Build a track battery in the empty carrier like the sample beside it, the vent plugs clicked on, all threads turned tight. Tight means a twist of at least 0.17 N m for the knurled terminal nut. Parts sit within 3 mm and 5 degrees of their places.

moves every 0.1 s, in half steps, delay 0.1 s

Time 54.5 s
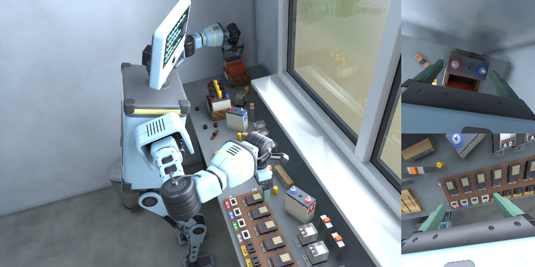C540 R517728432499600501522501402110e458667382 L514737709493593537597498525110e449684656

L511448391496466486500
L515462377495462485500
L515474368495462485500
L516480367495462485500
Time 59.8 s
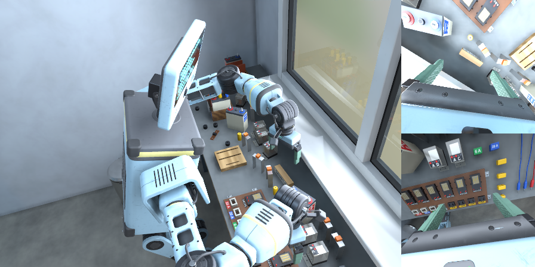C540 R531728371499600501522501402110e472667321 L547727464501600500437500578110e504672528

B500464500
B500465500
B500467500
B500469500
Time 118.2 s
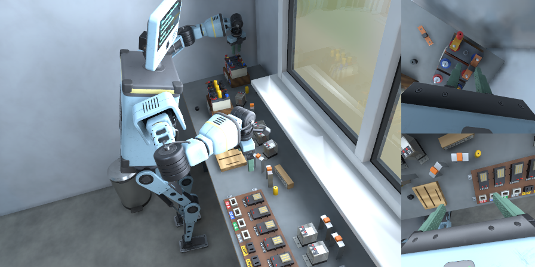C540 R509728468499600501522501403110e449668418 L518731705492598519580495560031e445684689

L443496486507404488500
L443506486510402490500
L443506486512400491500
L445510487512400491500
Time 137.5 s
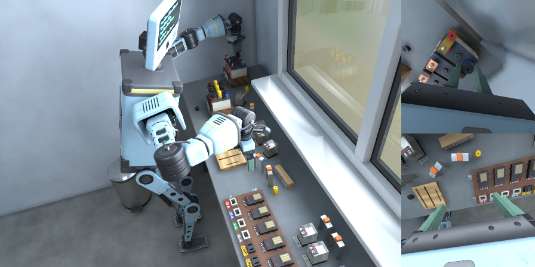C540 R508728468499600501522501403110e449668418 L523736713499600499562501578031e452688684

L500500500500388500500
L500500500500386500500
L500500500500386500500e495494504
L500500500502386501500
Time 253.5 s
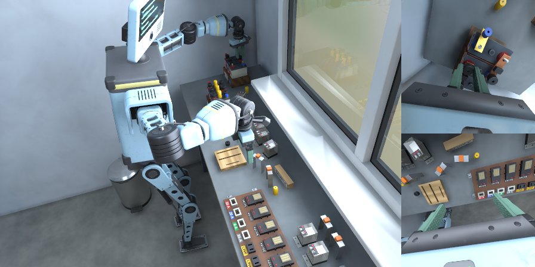C540 R508716468499600501522501403110e448650421 L526737699500600500410500456024e454674673

L500500500500500500500
hold
hold
L502500501500548500500
L502500501500598500500
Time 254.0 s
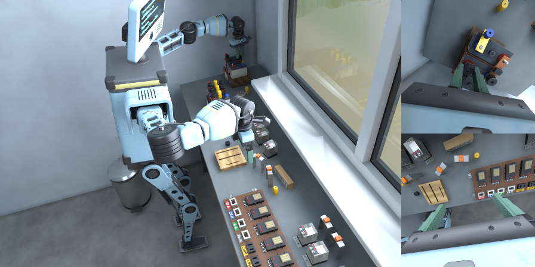C540 R508716468499600501522501403110e448650421 L526737699500600500406500467023e454674673

L502500501500616500500
L502500501500616500500
L502500501500618500500
L503500499500618500500
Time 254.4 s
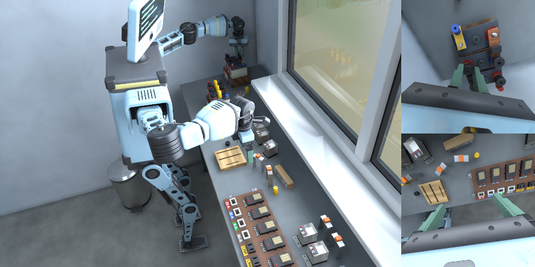C540 R508716468499600501522501403110e448650421 L525737699499600499414500550023e453675673

L504500500501618498500
L504500500501618498500
L504500500498616499500
L503500499498618499500
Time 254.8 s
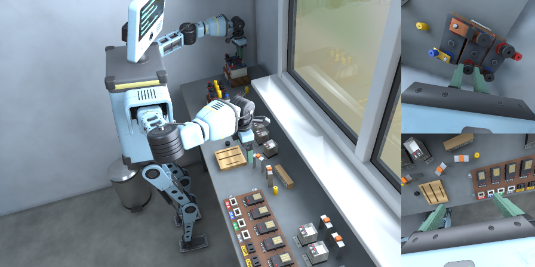C540 R508716468499600501522501403110e448650421 L525737700499600500482500598022e454675673

L504500498500618500500
L504500498500618500500
L504500498498618499500
L504500498498618499500
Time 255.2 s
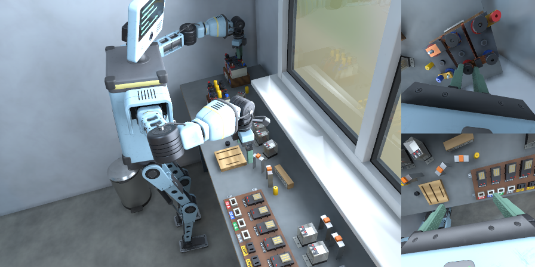C540 R508716468499600501522501403110e448650421 L525737700499600500555500583022e454676673

L504500498498618499500
L502500497498620499500
L502500497500620500500e499494502
L502500501500612500500
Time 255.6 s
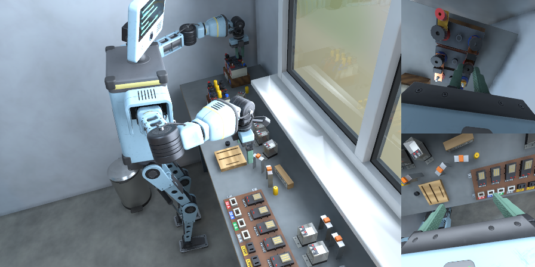C540 R508716468499600501522501403110e448650421 L525737699500600500600500502025e453676674

L503498499500574500500
hold
hold
hold
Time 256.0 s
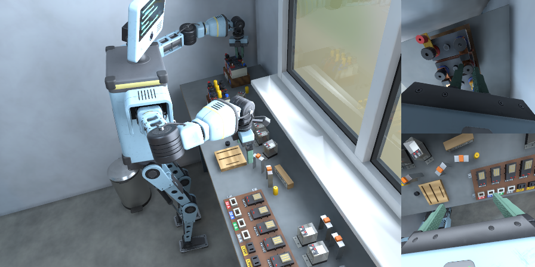C540 R508716468499600501522501403110e448650421 L525737700499600500596500471022e453676673

L503500499498534499500
L503500499498562499500
L502500497500550500500
hold
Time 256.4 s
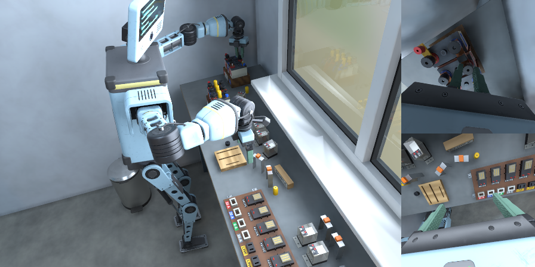C540 R508716468499600501522501403110e448650421 L525737700500600499584500446024e453676673

hold
L503500499500504500510
L503500499500504500508
L501500498
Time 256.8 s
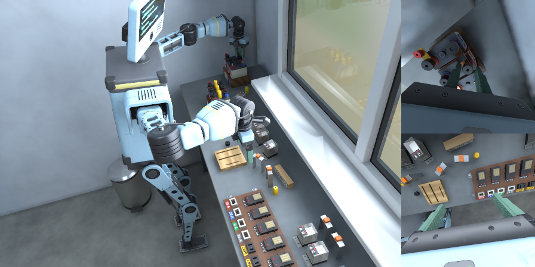C540 R508716468499600501522501403110e448650421 L526737699500600500583500444034e454676673

hold
hold
hold
hold
hold
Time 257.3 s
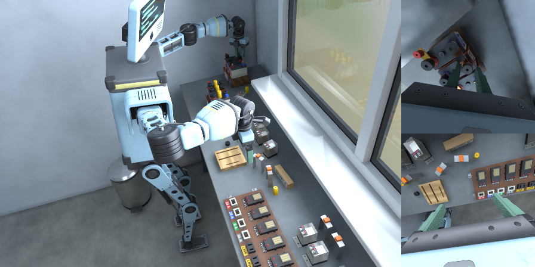C540 R509716468499600501522501403110e448650421 L526737699499600500582500443032e454676673

hold
L499500502
L497500501
hold
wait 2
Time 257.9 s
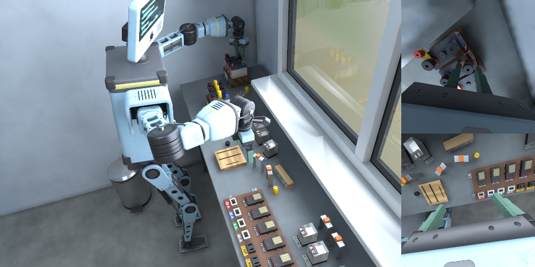C540 R508716468499600501522501403110e448650421 L525737700500600500582500443032e453676674

L500486496
L498472487500498500503
L490454465500492500500
L484446438500486500500
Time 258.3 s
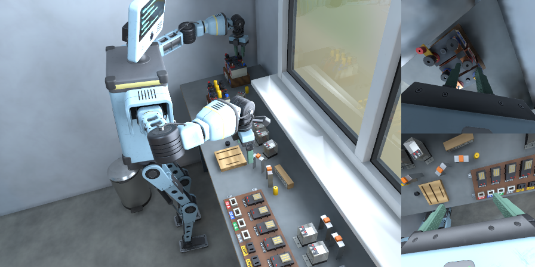C540 R509716468499600501522501403110e448650421 L525731696499600500584500445035e450672677

L480454410500482500500
L475470389500478500500e466466524
L475484378500476500500e478472515
L475490371498476499500e490480506
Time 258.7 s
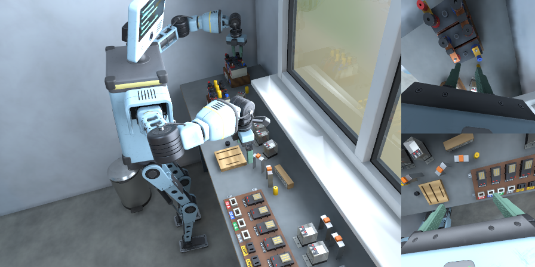C540 R509716468499600501522501403110e448650421 L520724673500600501591500459035e443664682

L473500370497476501500e500486496
L473500370497476501500
L473506370499476502500
L473512370500476500500
